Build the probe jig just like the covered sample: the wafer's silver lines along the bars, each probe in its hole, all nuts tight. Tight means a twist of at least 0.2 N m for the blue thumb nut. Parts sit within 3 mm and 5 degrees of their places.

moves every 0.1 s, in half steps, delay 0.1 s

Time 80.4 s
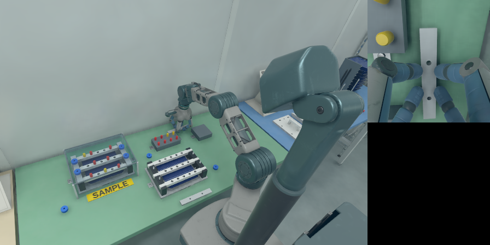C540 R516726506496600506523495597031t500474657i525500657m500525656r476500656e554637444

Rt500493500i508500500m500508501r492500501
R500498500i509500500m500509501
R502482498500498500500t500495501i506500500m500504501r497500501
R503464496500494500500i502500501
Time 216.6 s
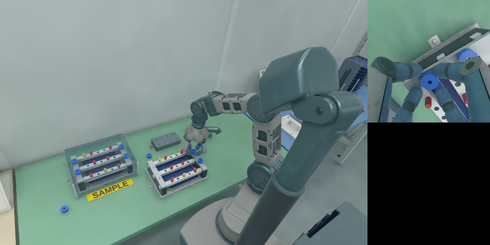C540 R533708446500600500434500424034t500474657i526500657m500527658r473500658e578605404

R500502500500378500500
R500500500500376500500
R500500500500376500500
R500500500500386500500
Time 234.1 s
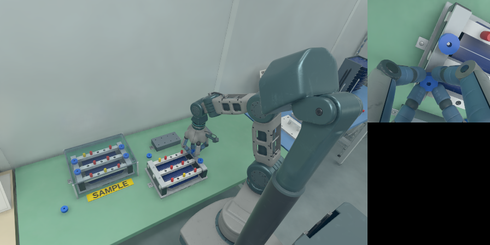C540 R533709445500600500400500495019t500481656i519500657m500520657r481500657e577605404

R498498502500622500500
R498498502502622500500
R498498502500624500500
R498498502500624500500
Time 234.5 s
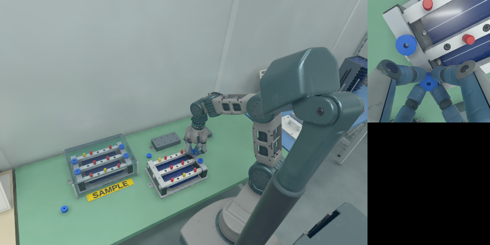C540 R533709445501600500433501574019t500481656i519500657m500519657r481500657e577605404

R498498502500624502500
R498498502500624500500
R500498502500624500500
R500498502500624500500e504504500
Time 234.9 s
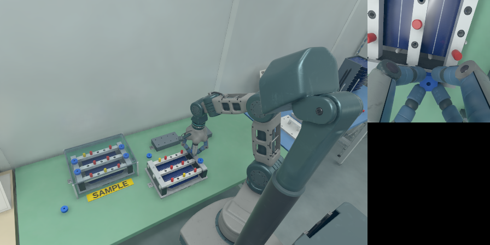C540 R533709445500600500517500599019t500481656i519500657m500519657r480500657e577605404

R500496502500624500500
R500496502500622500500
R500498502500622500500
R500496500502624500500
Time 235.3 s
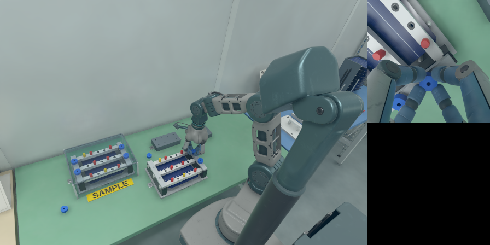C540 R533709446500600499588500548019t500481656i518500657m500520657r480500657e577605404

R500496500502624500500
R500498500500616500500
R500496500500580502500
R500496500500540500500
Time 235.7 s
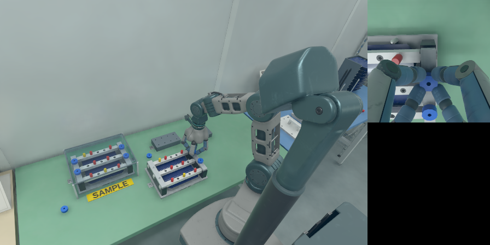C540 R533709446500600500593500463019t500481656i519500657m500520657r480500657e577604404

hold
R498496500500502500500t500513494i476501486m501476487r523501487
Rt500512495i477501487m501477488r521501488
Ri477501487m501477487r522501488
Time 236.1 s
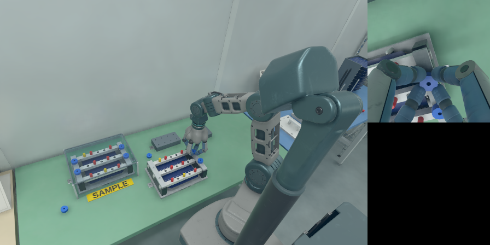C540 R533709446500600500585500447020t500481656i519500657m500520657r480500657e577604404

Rt500514493i474501485m501474485r525501486
Rt500507496i486501493m501486493r513501493
Rt500500499i500500499m500499500r500500499
R500498500500472500500t500498500i502500500m500502500r498500500
R498498500500426500500t500496500i504500500m500504500r496500500e506506497
R498498500500390500500t500496500i504500500m500504499r496500500
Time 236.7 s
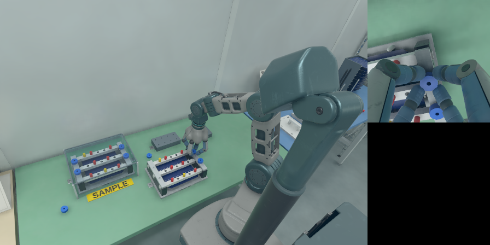C540 R533708446500600500592500460024t500479657i521500658m500523658r478500657e577604404

R502498500500378500500m500502499
R500500500500376500500i503500500r499500500
R500502500498376500500t500498501m500501500r499500500
R502500500498378500500
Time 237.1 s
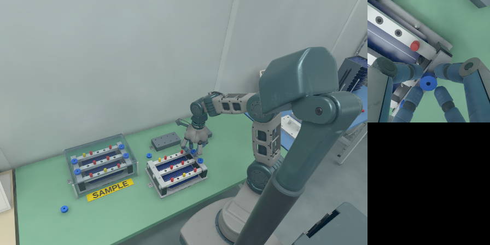C540 R532708446500600500589500545031t500476657i525500658m500526657r475500657e577605404

R500500500500378500500i501500500
R500500498500376500500t500499500
R500500500500376500500
R500500502500378500500
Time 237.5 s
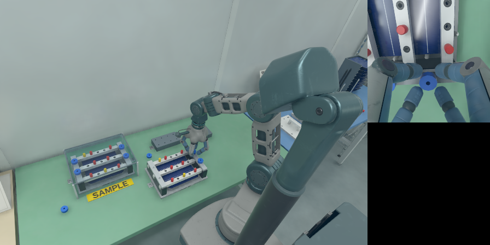C540 R533708446500600500520500598033t500474657i526500658m500526657r474500657e577605404

R500500500500378500500
R500500500500376500500e502506500
R500500500500376500500
R502500500500378500500
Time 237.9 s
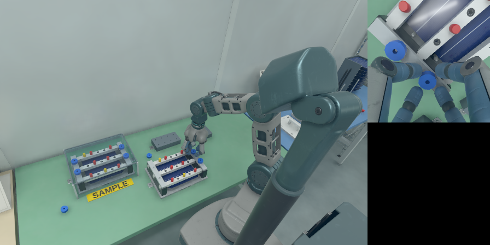C540 R533708446500600500436500577033t500474657i526500658m500526657r474500657e577605404

R498500500500378500500
R498500500500376500500
R500498500500376500500
R500500500502376500500
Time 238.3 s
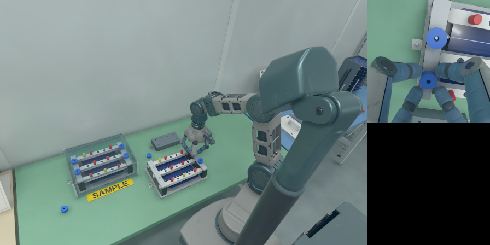C540 R533708446500600500400500498033t500474657i526500658m500526657r474500657e577605404

R500500498502378500500
R500500498500378500500
R500502500500376500500
R500502500500376500500e502504500
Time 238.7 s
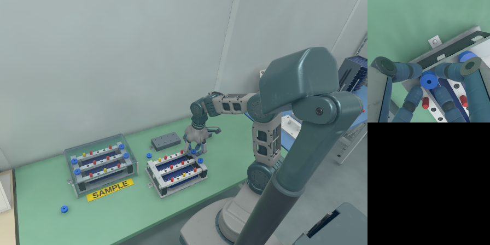C540 R533708446500600500449500414033t500474657i526500658m500526657r474500657e577605404

R500502500500378500500
R502500500500378500500
R500500500502376500500
R500498500502404500500
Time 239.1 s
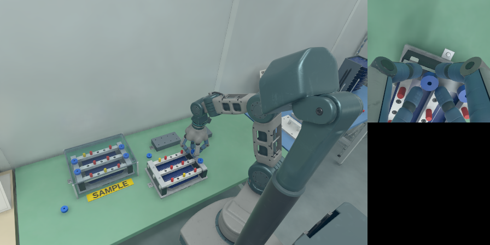C540 R533709446500600500535500406033t500474657i526500658m500526657r474500657e578605404

R500498500500452500500
R500500500500486500500
hold
hold
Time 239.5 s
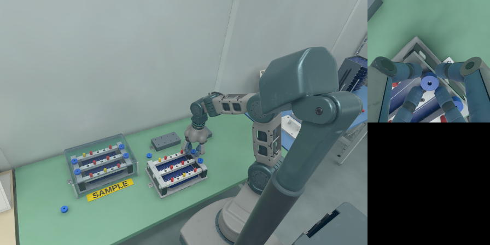C540 R533708446500600500555500416033t500474657i526500658m500526657r474500657e578605404

Rt500505500i495500500m500494500r505500500
Rt500510500m500490500r509500500
Rt500505500i495500500m500495500r504500500
Rt500505500i495500500m500501500r505500500
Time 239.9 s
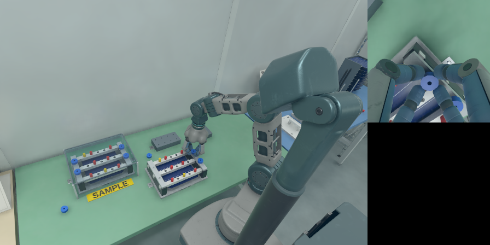C540 R533708446500600500555500416024t500479658i523500658m500522658r479500658e578605404

Rt500505498i493500497m500492496r506500497
Rt500513493i482500490m500479489r519500490
Rt500519488i471500482m500467481r529500482
Rt500521488i469500480m500466479r531500480
R500498500500508500500t500520489
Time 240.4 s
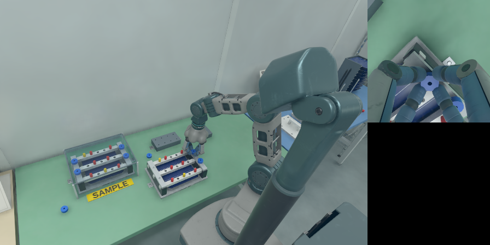C540 R533709446500600500555500416020t500482656i520500657m500521657r481500657e578605404

R500498500500548500500i470500481
R500498500500588500500t500519489
R500498500500610500500e506506497
R500498500500614500500
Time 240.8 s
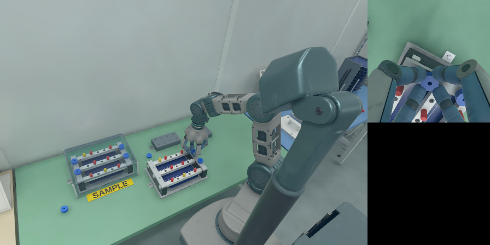C540 R533709446500600500504500400020t500482656i520500657m500521657r481500657e578606404

R500498500502616500500
R500498500500616500500
R500498498500616500500
R498498498500614500500
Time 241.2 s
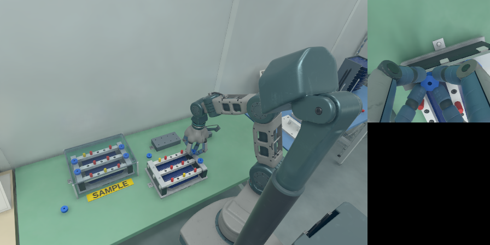C540 R533709446500600500436500423020t500482656i520500657m500521657r481500657e578606404

R498498498500614500500
R498498498500614500500
R496498500500614500500
R496498500500616500500
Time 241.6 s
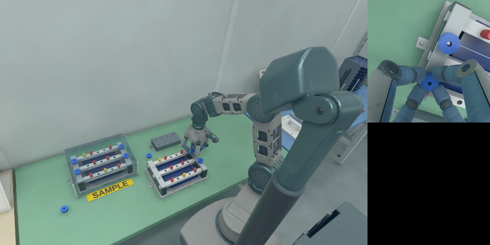C540 R533709446500600500400500506020t500482656i520500657m500520657r481500657e577605404

R496498500500616500500
R496498500500614500500e502504500
R496498500500614500500
R496498500500614500500
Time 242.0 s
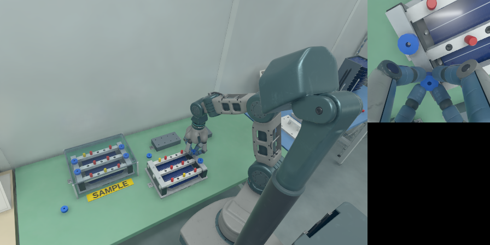C540 R533709446501600500430501571020t500482656i520500657m500520657r481500657e577605404

R496498502500614500500
R496498502500616500500
R496498502502616502500
R496498502502616502500
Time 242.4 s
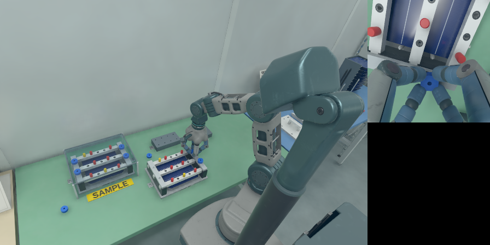C540 R533709445501600499506501600020t500482656i520500657m500521657r481500657e577605404

R497498504500616500500
R499498504500616500500e502504500
R498498502500616500500i472501483r530501481
R500498502502618502500
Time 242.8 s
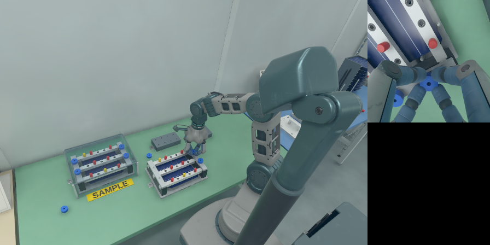C540 R533709445500600500577500563018t500482656i519500656m500520657r481500657e577605404

R498498502500618500500i472501483m499468480r530501481
R500498502500618500500
R500498502500616500500
R500498502502608500500
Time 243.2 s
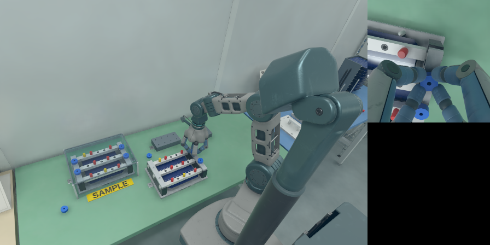C540 R533709446500600499599500486019t500482656i519500656m500520657r481500657e577605404

R500498502500572500500i471501482m499468479r531501480
Rt500518490i472501482m499466478r532501479
R501500496500508500500t500515492i473501483m499464478r532501480
Ri473502483m499464478r532502479
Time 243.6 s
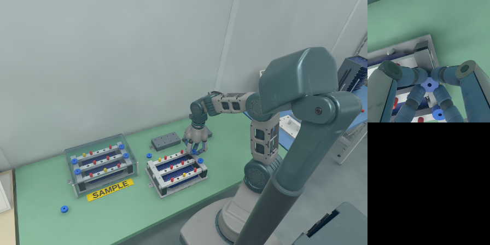C540 R532709446500600500585500448019t500484655i518500656m500523658r480500657e577604404

Ri473502483m498464478r533502479
Rt500508497i486501493m499481491r518501491
Rt500501500i499500500m500501500r499500500
Rt500498500i502500500m500502500r498500500
Rt500496500i504500500m500504500r496500500
Rt500493500i506500499m500505499r494500500
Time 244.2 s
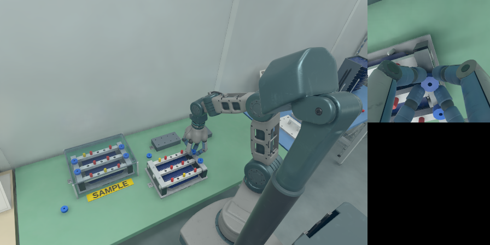C540 R532708446500600500585500447025t500481656i521500657m500525659r478500657e577604404

R502500498t500491501i507500500m500504499r494500500
R500488500m500502499r496500500
R500468500i503500501
R498446500500496500500m500499500
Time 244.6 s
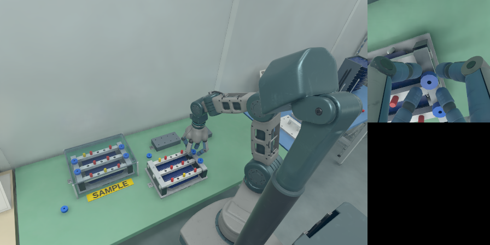C540 R533707446500600500585500447037t500473657i528500657m500529658r472500657e577604404

R492434501500492500500
R470446502500470500500
R434474506500436500500
R408502507500412498500e436520536
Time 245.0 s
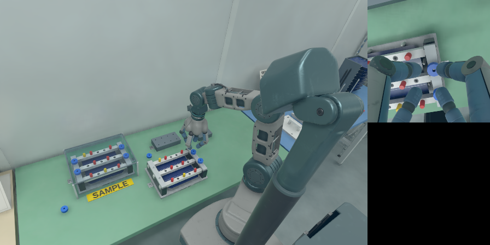C540 R528695446499600500592501461037t500472657i528500658m500528658r472500657e579602401

R396518509500402498500t500500501
R400522506500398500500
R396524509500398502500
R396524507500398502500
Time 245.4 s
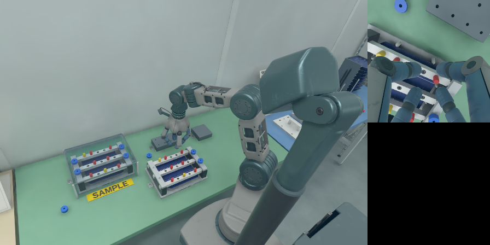C540 R507699448500600499595500532037t500472658i528500658m500528658r472500657e564607409

R398522507500398502500
R402528508500400502500
R406536508500406502500e422542524
R428548505502428502500e436544518
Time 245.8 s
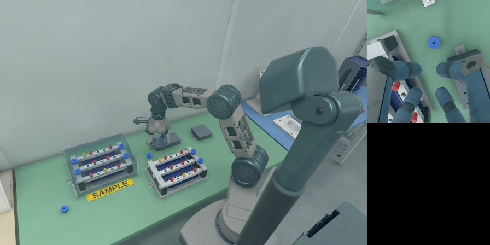C540 R486704450500600499549501587037t500472658i528500658m500528658r472500657e547613415

R460562503502460502500
R486564502
R498556500500498502500
R502538500
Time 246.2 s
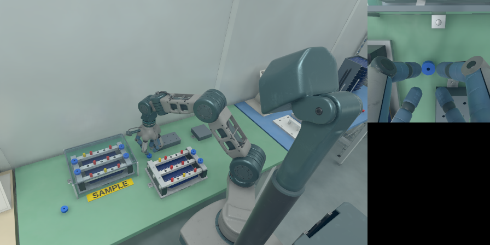C540 R478717450500600499525500597037t500472658i528500658m500528658r472500657e536621419

R502518500
hold
hold
hold
R500514498
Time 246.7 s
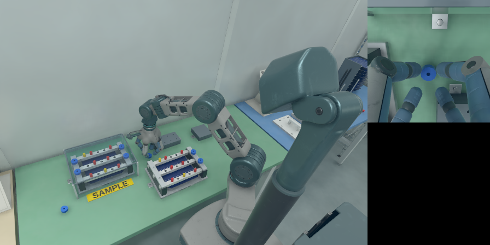C540 R479720450500600499525501597037t500472658i528500658m500528658r472500657e535623419

R500528498
R500534498
R500530500
R500518500
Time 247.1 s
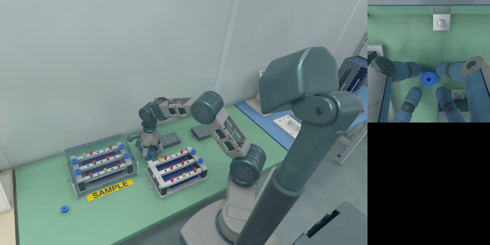C540 R478725450500600499525501597037t500472658i528500658m500528658r472500657e534624420

hold
hold
Rt500506500i494500500m500495500r505500500
hold
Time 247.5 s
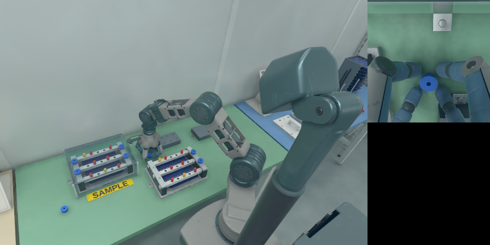C540 R478727450500600500525500597036t500472658i528500658m500528658r472500657e533625420

Rt500506500i494500500m500494500r505500500
Rt500506500i494500500m500494500r505500500
Rt500506500i494500500m500495500r505500500
Rt500501500i494500500m500499500r505500500
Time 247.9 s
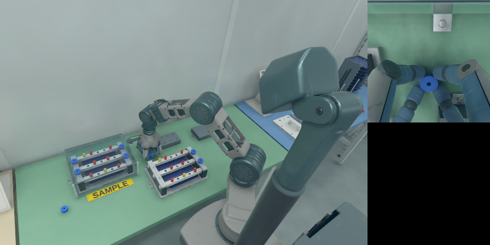C540 R478727450500600500525501597024t500480658i521500658m500522658r478500658e533625420

Rt500504498i496500498m500495498r504500498
Rt500507496i491500495m500490495r508500495
R500500500t500508496m500488495r510500495
R500480500i491500495m500489495
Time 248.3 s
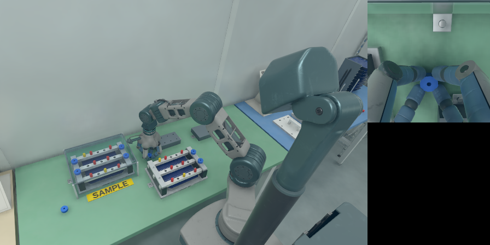C540 R478727450500600500525500597021t500481658i520500658m500521658r479500657e533625420

R500458500r509500496
R500444500t500506497
R500442500
R500440500
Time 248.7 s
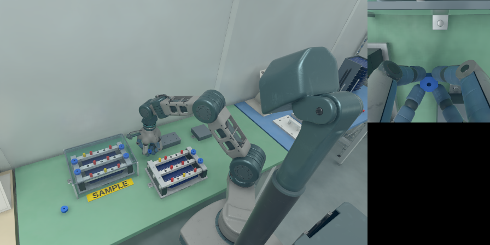C540 R478718450500600500525500597021t500481658i520500657m500521658r479500657e535622419

R500438500500498498500
R502434498500488498500
R501436492500472498500
R504454485500442500500e517490488
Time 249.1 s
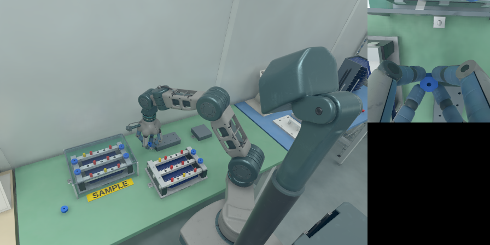C540 R479705450500600500519500598021t500481657i520500657m500521658r479500657e538617417

R507478479500412500500e517496488
R509492475500398500500e513496488
R507494473500394500500e512492486
R507496473500394500500e512492486
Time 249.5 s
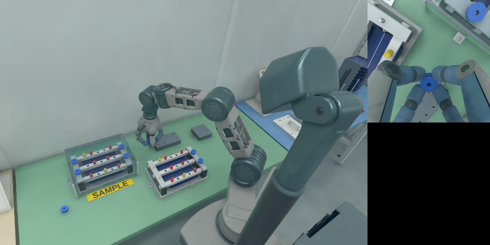C540 R480700444500600500449500586021t500481657i520500657m500521658r479500657e542615413

R509496473500394500500e514492486
R509496473500394500500e514492486
R509496473500394500500e511494489
R507496473500394498500
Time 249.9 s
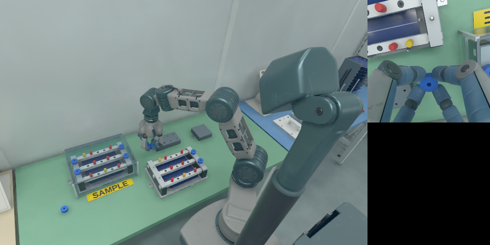C540 R481699439499600500406499535021t500481657i520500657m500521658r479500657e545614411

R507496473500392498500
R507496473500392500500
R509496473500394500500
R509496473500394500500
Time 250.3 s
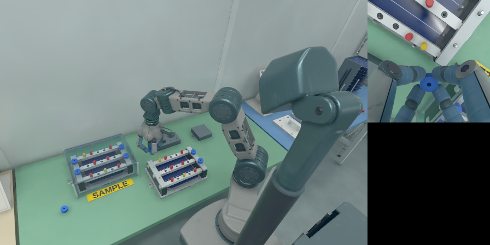C540 R483698434500600500409500459021t500481657i520500657m500521658r479500657e547612408

R509496473500394500500
R507496473500394500500
R509496473500394500500
R507496473500394500500e515498488
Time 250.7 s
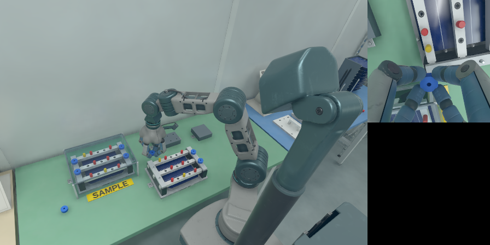C540 R485698428500600500464500407021t500481657i520500657m500521658r479500657e549610406

R507494473502394500500e514498484
R509494473502392500500e512494486
R509498473500394500500e513496488
R507516477500406500500e503498494
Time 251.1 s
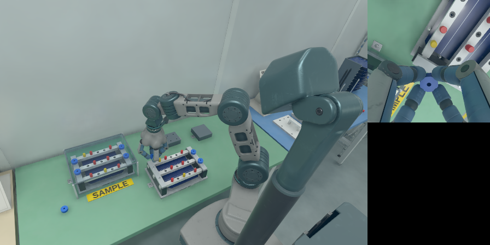C540 R486696422499600500540501408021t500481657i520500657m500521658r479500657e552609403

R506532481500422500500e499504494
R503542490500452500500e492508499
R501542496500482500500
R500528500500496500500
